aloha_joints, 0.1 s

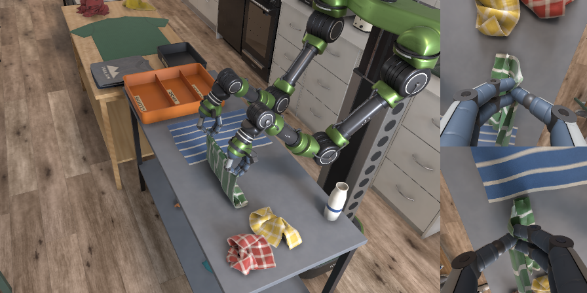R joints -15 36 95 -13 -92 -164, 672 -86 188, 0 0 -100, -100 9 0, 0, tips 0 -5 142, 12 7 145, -12 7 145. L joints -8 34 98 -9 -93 -169, 671 155 188, 0 0 -100, 99 11 0, 0, tips 0 5 141, 12 -7 144, -12 -5 144. Torso joints 598. Base. Camera 1150 924 1083, -35 -67 -65, -90 42 5
[-0.142, 0.600, 1.708, -0.160, -1.624, -2.956, 0.00, 0.000, 0.005, 0.141, 0.012, -0.007, 0.144, -0.012, -0.005, 0.144, -0.265, 0.629, 1.653, -0.226, -1.607, -2.870, 0.00, 0.000, -0.005, 0.142, 0.012, 0.007, 0.145, -0.012, 0.007, 0.145, 0.598, 0.000, 0.000, 0.000]

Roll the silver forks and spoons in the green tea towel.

[-0.148, 0.554, 1.783, -0.165, -1.653, -2.957, 0.00, 0.000, -0.011, 0.132, 0.012, 0.008, 0.137, -0.012, 0.008, 0.137, -0.276, 0.581, 1.728, -0.234, -1.636, -2.867, 0.00, 0.000, 0.012, 0.132, 0.012, -0.008, 0.137, -0.012, -0.008, 0.137, 0.598, 0.000, 0.000, 0.000]
